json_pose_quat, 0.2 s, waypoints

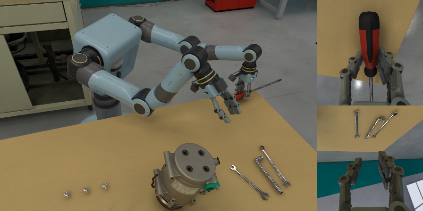R 770 -259 229, 67 -3 -75, 25 95 19, 35. L 749 143 28, 5 -1 -100, -80 60 -5, 28. Camera 851 -938 824, -35 67 -65, 88 47 1
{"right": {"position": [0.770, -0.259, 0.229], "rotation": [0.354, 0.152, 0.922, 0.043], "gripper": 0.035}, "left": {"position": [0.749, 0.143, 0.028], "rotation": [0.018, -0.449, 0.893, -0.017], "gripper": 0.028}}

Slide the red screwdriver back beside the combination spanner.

{"right": {"rotation": [0.351, 0.152, 0.923, 0.043]}, "left": {"position": [0.751, 0.129, 0.027], "rotation": [0.014, -0.673, 0.739, -0.034], "gripper": 0.000}}
